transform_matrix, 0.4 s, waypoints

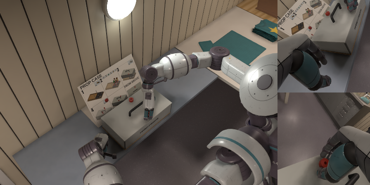R 619 132 933, 0 1 -100, -66 76 1, 31, tips 21 33 153, 30 84 155, 6 84 155. L 591 493 969, 1 0 -100, -71 70 -1, 34, tips 21 -31 154, 30 -85 155, 6 -86 155. Base. Camera -3 802 2230, 46 -44 -77, -68 -73 0
right matrix: -0.755 -0.656 0.001 0.619 -0.655 0.755 0.014 0.132 -0.010 0.010 -1.000 0.933; gripper: 0.031; thumb: 0.021 0.033 0.153; index: 0.030 0.084 0.155; middle: 0.006 0.084 0.155
left matrix: -0.703 -0.711 0.008 0.591 -0.711 0.703 -0.001 0.493 -0.005 -0.006 -1.000 0.969; gripper: 0.034; thumb: 0.021 -0.031 0.154; index: 0.030 -0.085 0.155; middle: 0.006 -0.086 0.155
base: 0.000 0.000 0.000

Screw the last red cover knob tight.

right matrix: -0.827 -0.562 -0.001 0.617 -0.562 0.827 0.016 0.134 -0.008 0.014 -1.000 0.933; gripper: 0.020; thumb: 0.022 0.037 0.153; index: 0.030 0.076 0.155; middle: 0.006 0.078 0.155
left matrix: -0.703 -0.711 0.009 0.591 -0.711 0.703 -0.003 0.493 -0.004 -0.009 -1.000 0.970; middle: 0.006 -0.085 0.155
